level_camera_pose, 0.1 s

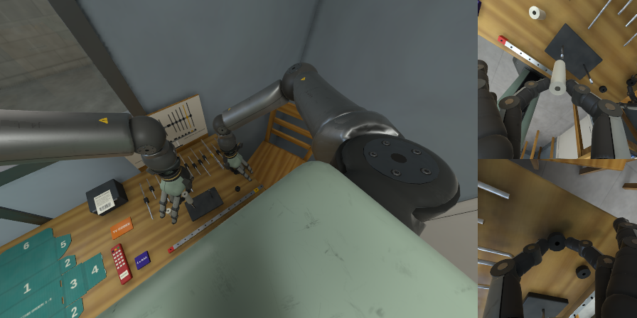R -15 732 396, 14 99 -5, 90 -15 -40, 20, tips 0 -20 144, 23 78 145, 0 18 146, -23 89 140. L -193 548 200, -2 100 -6, 40 6 92, 16, tips 0 19 145, 23 -91 138, 0 -15 147, -23 -91 138. Base. Camera 760, 0 84 54, 100 0 0
R496683349514599495590485460020t500500500i500500500m500500500r500500500 L452637300498600494540506592016t500500500i500500500m500500500r500500500 B500500500

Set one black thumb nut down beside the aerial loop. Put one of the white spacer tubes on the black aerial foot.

R496686349514599495590485460005t500505498m500490497r500501500 L449638302498600493540507591002t500498499i500501500m500503499r500501500
